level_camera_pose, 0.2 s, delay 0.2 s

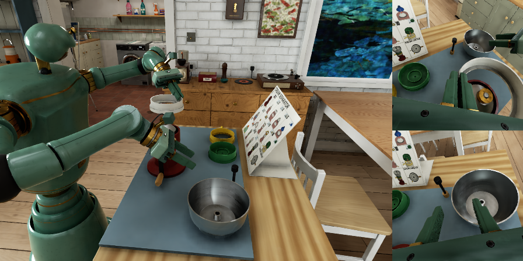R -14 389 577, 79 60 7, 8 0 -100, 50. L -63 291 863, 52 58 -63, -77 0 -64, 4. Base. Camera 593, 0 45 89, 100 -1 0
R496597394579560507508500400050 L484573466552558437423500436004 B500500500

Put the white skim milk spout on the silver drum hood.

L482586461551558437422500437000
